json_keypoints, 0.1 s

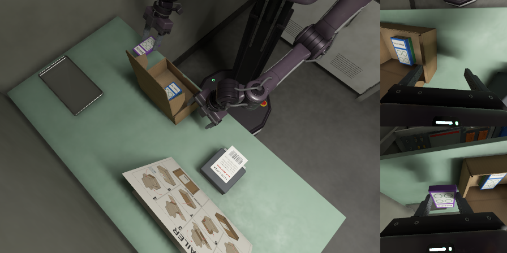R 276 -374 121, 53 -19 -83, 34 94 0, 55. L 447 -62 87, 12 -34 -93, 36 89 -28, 100. Base. Camera 768 60 902, -30 -15 -94, -47 88 1
{"right": {"points": [212.6, -350.9, 220.4, 262.8, -408.9, 120.7, 288.3, -338.1, 120.8]}, "left": {"points": [432.4, -20.8, 198.6, 468.7, -8.1, 70.1, 425.6, -115.1, 103.4]}, "base": [0.0, 0.0, 0.000]}

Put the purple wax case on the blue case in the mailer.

{"right": {"points": [226.0, -305.9, 219.5, 276.9, -362.3, 119.9, 301.3, -294.4, 120.1]}, "left": {"points": [432.6, -21.0, 198.5, 468.9, -8.3, 70.0, 425.8, -115.4, 103.4]}}
